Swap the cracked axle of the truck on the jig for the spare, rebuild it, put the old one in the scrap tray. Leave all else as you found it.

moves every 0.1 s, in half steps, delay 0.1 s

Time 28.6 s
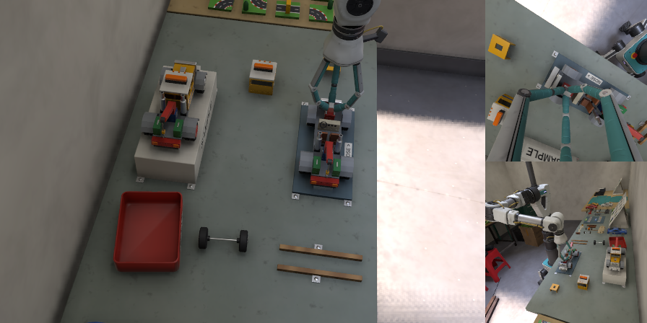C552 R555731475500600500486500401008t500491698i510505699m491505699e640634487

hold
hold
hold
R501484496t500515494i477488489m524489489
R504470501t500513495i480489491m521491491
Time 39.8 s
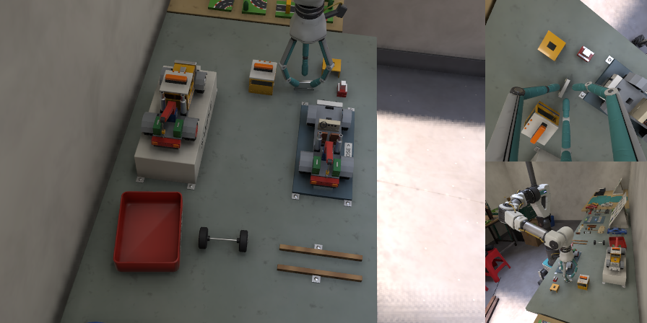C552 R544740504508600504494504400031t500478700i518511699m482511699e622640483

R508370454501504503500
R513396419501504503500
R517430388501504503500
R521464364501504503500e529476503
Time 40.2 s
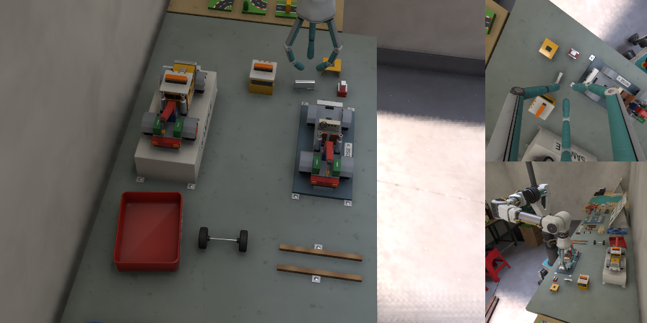C552 R545722497505600504492505400031t500478700i519511699m481511699e627632485

R521482351500504504500
R522492345500504504500
R522496343499506504500
R522498343
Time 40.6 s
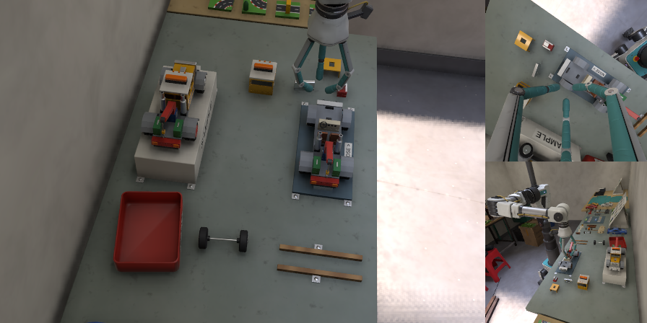C552 R548720475503600506490506401031t500478700i519511699m481511699e631628485

R520504349499504504500
R519528367499504504500e473504493
R517556395e470514494
R512576432499504502500e472520495
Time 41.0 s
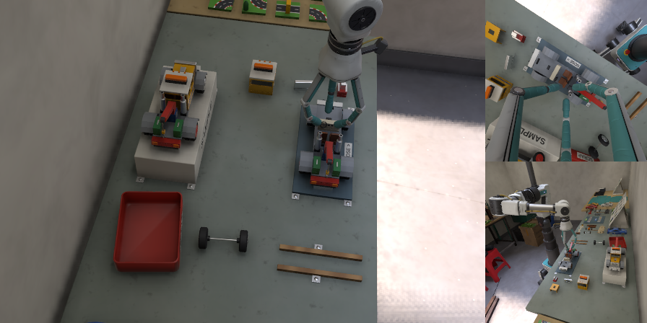C552 R550722453501600505487506401031t500478700i519511699m481511699e629628485

R507582462
R502570484
R502552494
R501530496
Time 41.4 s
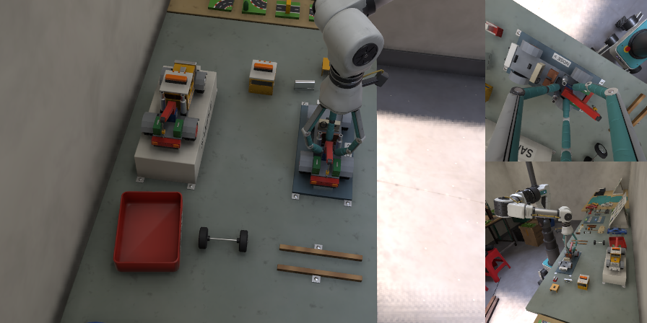C552 R551734447501600505486505401031t500478700i519511699m481511699e624631484

hold
hold
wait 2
R501498498t500505500i496498500m503498500
hold
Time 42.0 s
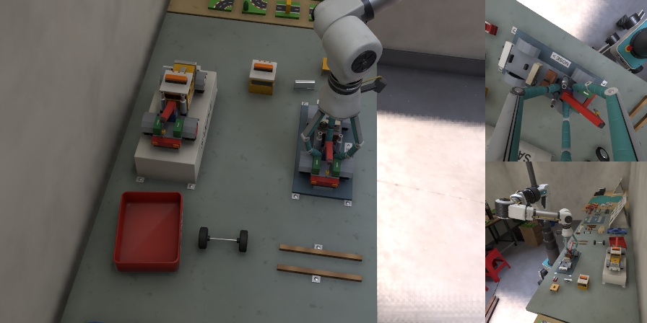C552 R551737447501600505486505401030t500478700i518510699m482511699e623633484

Rt500505500m503498500
Rt500505500i501500500m503498500
Rt500505500i501500500m504498500
Rt500505500m500501500
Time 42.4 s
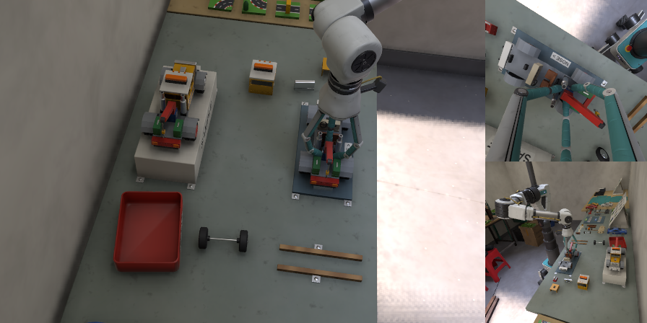C552 R551737447501600505486505401022t500485700i516509699m485509699e623633484

Rt500501500i499500500m501500500
Rt500507497i490495497m509494497
Rt500510496i486492495m515491495
Rt500511496i485492495m515491494
R501496496t500513495i483491494m517491493
R501492496t500515494i480490492m520489491
R501490496
R501486496t500515494i479490492m522489491
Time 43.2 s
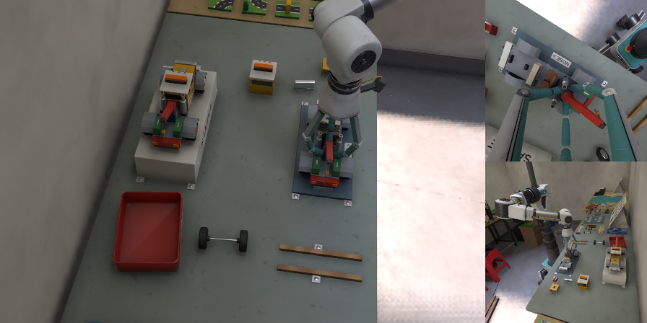C552 R551737447501600505486505401015t500490699i514508699m487507699e623633484

R501482496t500518493i477488490m524487489
R501480496t500519492i474486488m527486487
R501484498t500518493
R501486498i473486488
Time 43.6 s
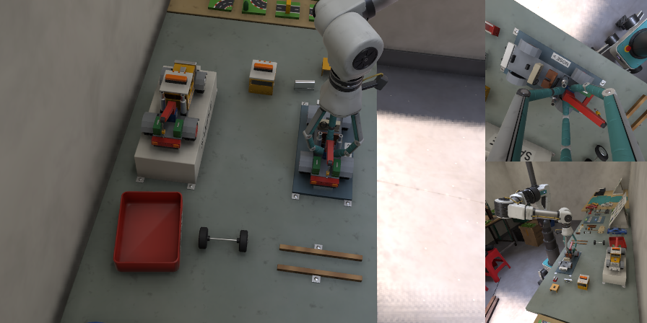C552 R551735447501600505486505401014t500491698i514508699m487507699e624632484

hold
R501492498
hold
hold
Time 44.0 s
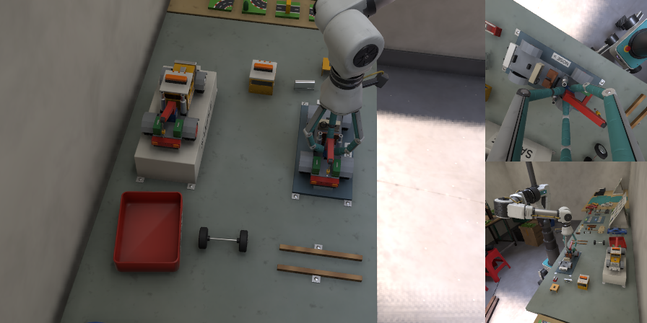C552 R551733447501600505486505401014t500491698i514508699m487507699e624631484

hold
R501484496t500515494i475488489m525488489
R500466496t500513496i479490491m522490491
R488436487504500500500t500511497i481491493m519491493
R470416473512498498500t500509497i483492493m518492493
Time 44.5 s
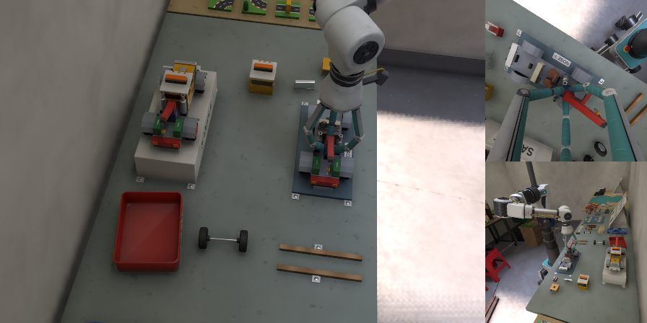C552 R551731447501600505486505401014t500491698i514508699m487507699e624631484

R440418452516498498500t500508497i484493494m517493494
R411436432519498497500i485494494m516493494e379452442
R390464419521500496500t500507498i485494495e352464423
R384494414521500496500m515494495
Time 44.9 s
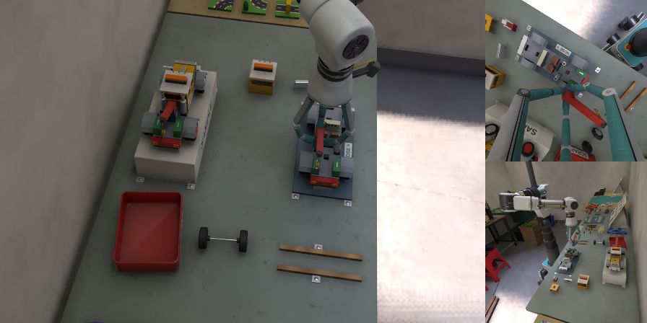C552 R542720441502599513487513402015t500490698i515508699m487507699e615625480

R391534417521500496500i485494495
R404570427520500497500t500507498i486495495m514495495
R430600444520500499500m515494494
R453616462520500499500
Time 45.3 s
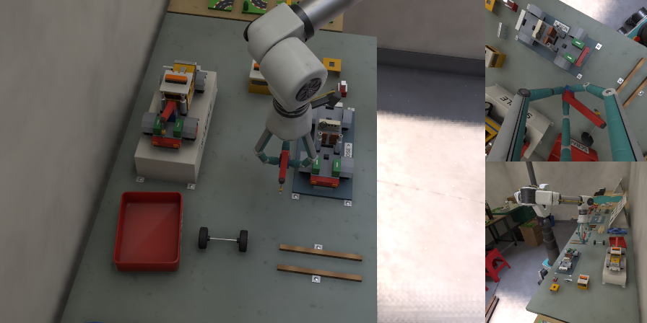C552 R525725430505597524487524404015t500490698i514509699m487508699e591624465

R476612475515500500500
R488596487511500500500
R497570492
R500546496504498501500t500505499i489496497m512495496
